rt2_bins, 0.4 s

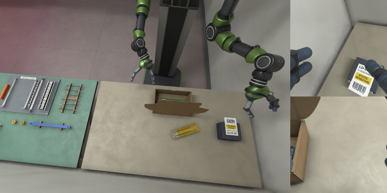R 394 -152 159, 82 -4 -57, 5 -99 14, 126, tips 0 -75 146, 12 74 147, -12 74 147. L 548 463 348, 53 60 -60, 47 -80 -38, 74, tips 0 46 146, 12 -45 146, -12 -45 147. Base. Camera 810 -51 995, -35 -7 -94, -18 98 -1

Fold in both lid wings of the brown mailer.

0 128 128 128 128 128 128 0 128 128 128 128 128 128 128 128 128 128 128 128 128 128 128 105 128 128 128 128 128 128 128 128 128 125 154 146
